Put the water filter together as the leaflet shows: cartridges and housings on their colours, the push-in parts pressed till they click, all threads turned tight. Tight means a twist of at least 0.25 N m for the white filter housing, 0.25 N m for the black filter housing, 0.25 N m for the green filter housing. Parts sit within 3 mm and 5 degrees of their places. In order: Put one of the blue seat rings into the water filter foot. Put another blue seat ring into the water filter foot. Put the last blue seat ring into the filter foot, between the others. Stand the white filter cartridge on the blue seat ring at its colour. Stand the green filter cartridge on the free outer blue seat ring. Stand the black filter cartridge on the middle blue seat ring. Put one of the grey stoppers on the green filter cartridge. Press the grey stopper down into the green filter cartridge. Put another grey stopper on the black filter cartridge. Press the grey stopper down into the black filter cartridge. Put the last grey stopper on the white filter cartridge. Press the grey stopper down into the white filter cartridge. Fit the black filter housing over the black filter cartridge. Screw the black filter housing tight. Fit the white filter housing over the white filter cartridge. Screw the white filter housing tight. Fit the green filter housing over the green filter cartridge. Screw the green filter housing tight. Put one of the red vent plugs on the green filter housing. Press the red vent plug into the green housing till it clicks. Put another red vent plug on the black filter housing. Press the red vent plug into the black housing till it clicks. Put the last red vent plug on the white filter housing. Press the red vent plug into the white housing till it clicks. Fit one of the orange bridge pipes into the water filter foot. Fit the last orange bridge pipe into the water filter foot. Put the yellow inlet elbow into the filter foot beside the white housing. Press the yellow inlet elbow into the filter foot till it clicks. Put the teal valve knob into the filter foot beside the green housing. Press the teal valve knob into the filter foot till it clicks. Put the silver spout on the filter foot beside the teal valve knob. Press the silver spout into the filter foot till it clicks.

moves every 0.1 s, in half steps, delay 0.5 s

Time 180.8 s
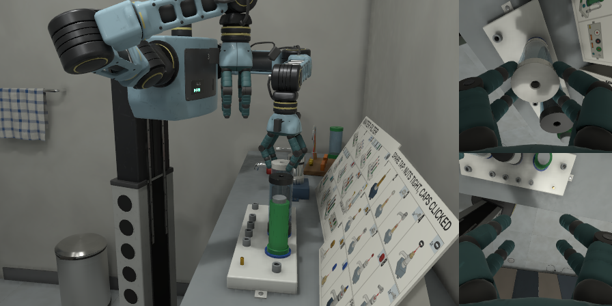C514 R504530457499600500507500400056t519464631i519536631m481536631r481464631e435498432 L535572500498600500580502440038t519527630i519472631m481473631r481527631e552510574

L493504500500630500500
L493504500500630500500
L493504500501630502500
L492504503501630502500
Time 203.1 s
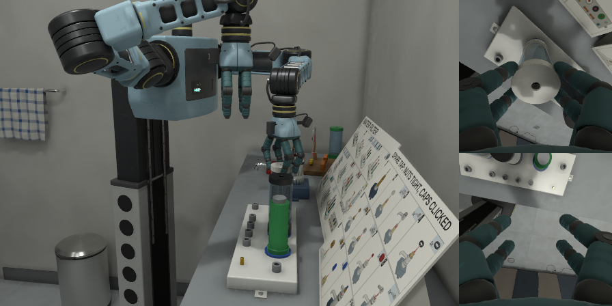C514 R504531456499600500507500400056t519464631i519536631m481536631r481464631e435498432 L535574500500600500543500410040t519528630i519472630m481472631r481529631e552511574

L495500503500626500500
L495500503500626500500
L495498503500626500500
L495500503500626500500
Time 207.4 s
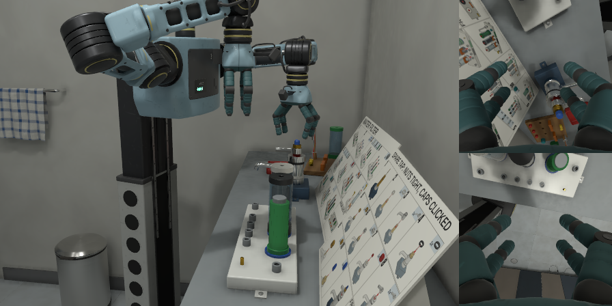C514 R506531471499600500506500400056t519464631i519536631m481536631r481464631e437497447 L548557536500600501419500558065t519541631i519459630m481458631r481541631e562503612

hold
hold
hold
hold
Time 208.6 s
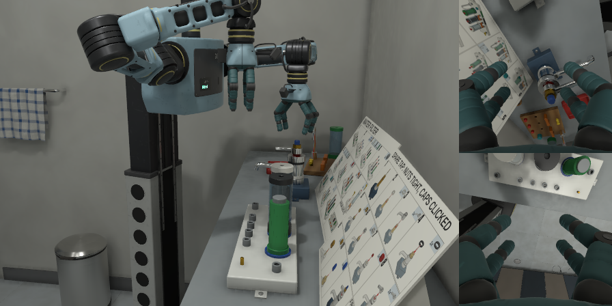C514 R507531481499600500506500400056t519464631i519536631m481536631r481464631e438498458 L550557546500600501419499559065t519541631i519459630m481458631r481541631e564503622

L555500591500460500500
L561500604500456500500
L563500607500454500500
L563498607500454500500
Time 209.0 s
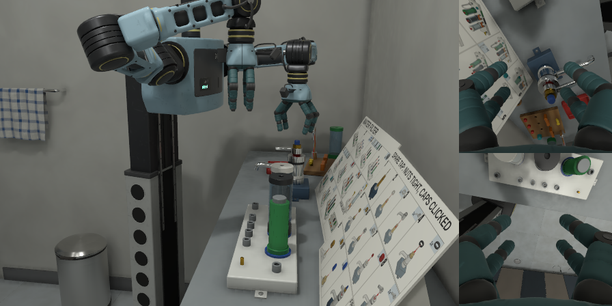C514 R507531482499600500506500400056t519464631i519536631m481536631r481464631e438498458 L551557548500600501417500556065t519541631i519459630m481458631r481541631e565503625

L562498605502454499500
L562496605502454499500
L562498608502454499500
L562498608502454499500e464500577
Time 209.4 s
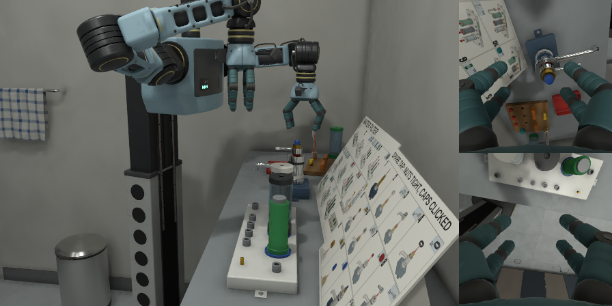C514 R507530482499600500506500400056t519464631i519536631m481536631r481464631e438498458 L561557564500600500406500535065t519541631i519459630m481458631r481541631e564504643

L560498609502454499500e460498572
L559496608502454499500
L557496609502454499500
L556498610502454499500
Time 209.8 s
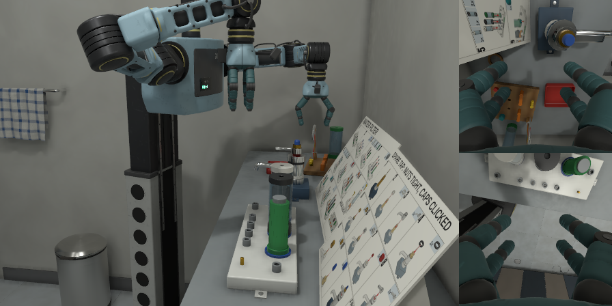C514 R507530482499600500506500400056t519464631i519536631m481536631r481464631e438498458 L571557580500600499401500510065t519541631i519459630m481458631r481541631e561505657

L556500610500454500500
L553500610500454500500
L551500611502454499500
L550502612502454499500
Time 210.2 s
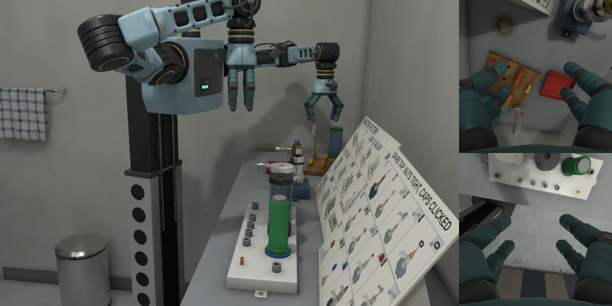C514 R507530482499600500506500400056t519464631i519536631m481536631r481464631e438498458 L584557602500600499402500478065t519541631i519459630m481458631r481541631e552505674

L547502611502454499500
L545504613502454499500
L544506614502454499500
L539508614502454499500
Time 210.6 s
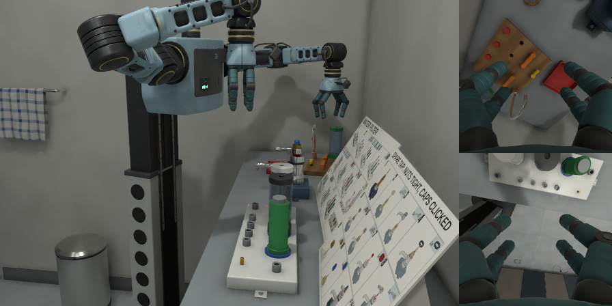C514 R507530482499600500506500400056t519464631i519536631m481536631r481464631e438498458 L593557619500600499411499454065t519541631i519459630m481458631r481541631e547507680

L536512614502454499500
L533514616502454499500
L530516616502454499500
L528522615502454499500
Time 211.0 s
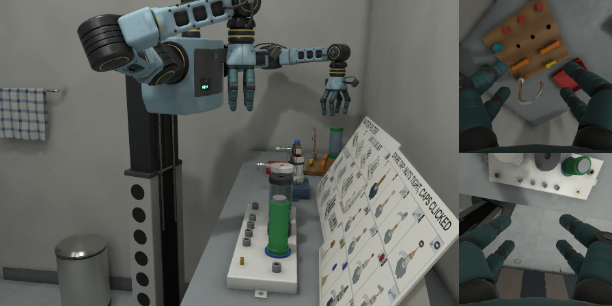C514 R507530482499600500506500400056t519464631i519536631m481536631r481464631e438498458 L604558642500600499431499428065t519541631i519459630m481458631r481541631e540508686

L522528611502456499500
L517534596503460498500
L510538574503466498500
L506528543
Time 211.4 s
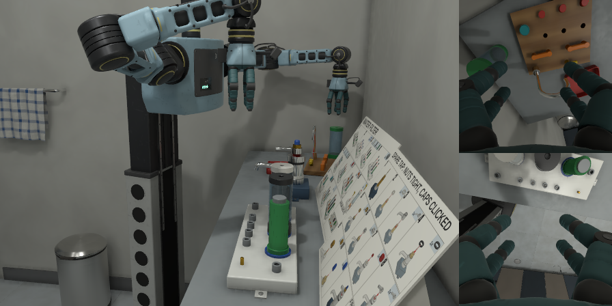C514 R507530482499600500506500400056t519464631i519536631m481536631r481464631e438498458 L610560660500600499451499413065t519541631i519459630m481458631r481541631e538509688

L500512517502490499500
hold
hold
hold
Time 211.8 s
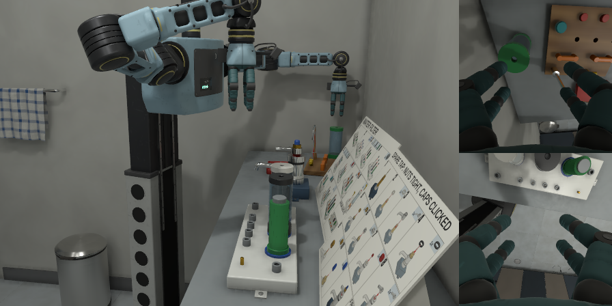C514 R507530482499600500506500400056t519464631i519536631m481536631r481464631e438498458 L615565680500600499477499403065t519541631i519459630m481458631r481541631e538510688

hold
hold
L498500497
L498498494
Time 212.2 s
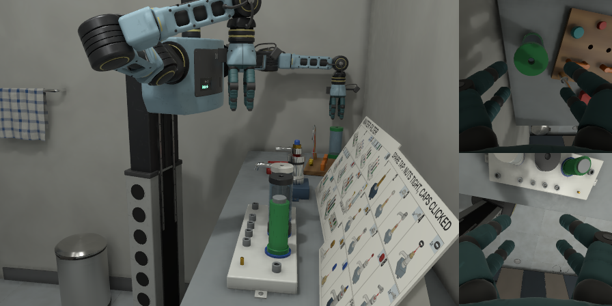C514 R507530482499600500506500400056t519464631i519536631m481536631r481464631e438498458 L616568686500600500486500401065t519541631i519459630m481458631r481541631e539510688

hold
hold
hold
L503520508
L508542514500502500500e516502488
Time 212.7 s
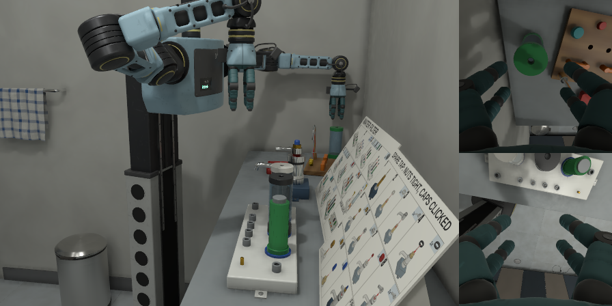C514 R507530482499600500506500400056t519464631i519536631m481536631r481464631e438498458 L616568685500600500486500401065t519541631i519459630m481458631r481541631e539510688

L509560513e518504487
L506562508
L502554503
L498540501
L496524501
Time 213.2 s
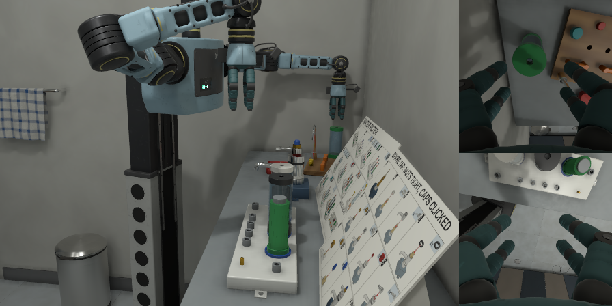C514 R507530482499600500506500400056t519464631i519536631m481536631r481464631e438498458 L616569685500600500486500401065t519541631i519459630m481458631r481541631e539510687

hold
L497502500
hold
hold
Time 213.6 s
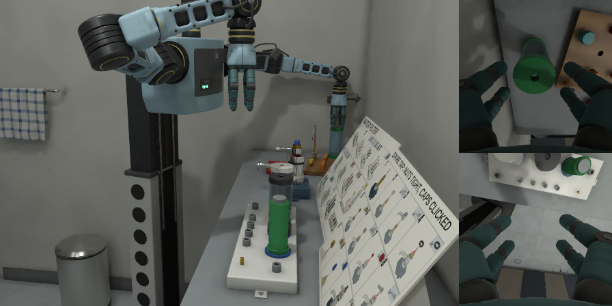C514 R507530482499600500506500400056t519464631i519536631m481536631r481464631e438498458 L618581687500600500485500401065t519541631i519459630m481458631r481541631e542512685

Lt500493500i500507500m500507500r500493500
L498498501t500487500i500513500m500513500r500487500
Lt500487500
Lt500488500i500512500m500512500r500488500
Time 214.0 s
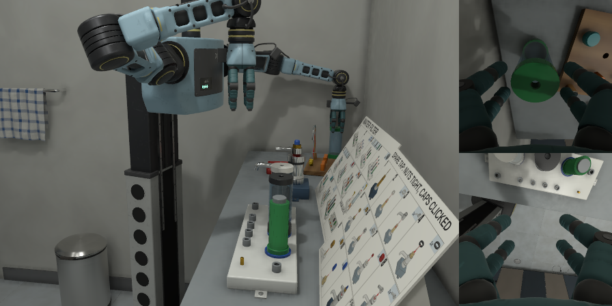C514 R507530482499600500506500400056t519464631i519536631m481536631r481464631e438498458 L618583687500600500485500401065t519541631i519459630m481458631r481541631e542512685

Lt500499500i500503500m500503500r500497500
L499496498t500488497i500521495m500521495r500480495
L499484498500498500500t500476491i500537484m500537484r500464485
L498468497500494500500t500470487i500545477m500545477r500456477
L492444486500484500500i500543478
